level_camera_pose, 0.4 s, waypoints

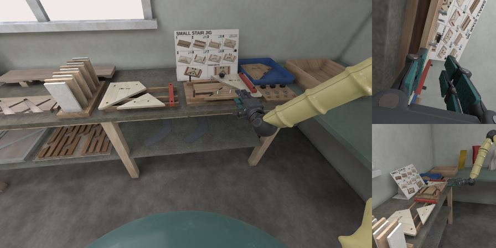R 273 425 621, -11 10 99, -3 -99 10, 34. Base. Head -2 45. Camera 494, 0 71 71, 100 0 0
R568606405489510599497401510034 B500500500 E500500

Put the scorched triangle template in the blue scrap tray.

R556615402488501599500400501033
